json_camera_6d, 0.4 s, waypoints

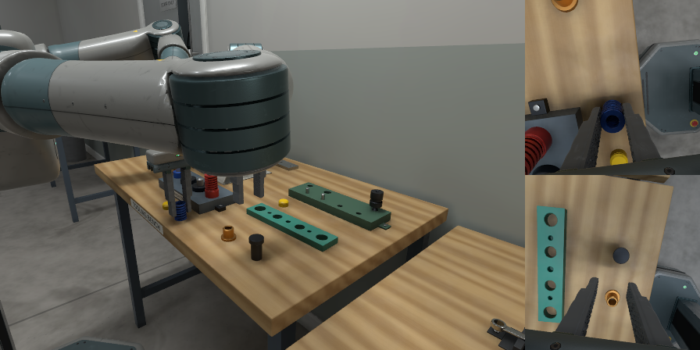R -29 40 695, 1 94 33, -77 22 -60, 42. L -216 89 871, 0 94 33, -77 21 -60, 31. Base. Camera 399, 0 -94 -33
{"right": {"position": [-0.029, 0.040, 0.695], "rotation": [0.634, 0.253, -0.731, -0.773, 0.216, -0.596], "gripper": 0.042}, "left": {"position": [-0.216, 0.089, 0.871], "rotation": [0.636, 0.250, -0.730, -0.772, 0.212, -0.600], "gripper": 0.031}, "base": [0.000, 0.000, 0.000]}

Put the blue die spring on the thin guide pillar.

{"right": {"position": [-0.029, 0.040, 0.695], "rotation": [0.634, 0.252, -0.731, -0.773, 0.216, -0.596], "gripper": 0.042}, "left": {"position": [-0.242, -0.032, 0.938], "rotation": [0.636, 0.251, -0.730, -0.772, 0.212, -0.599], "gripper": 0.021}, "base": [0.000, 0.000, 0.000]}
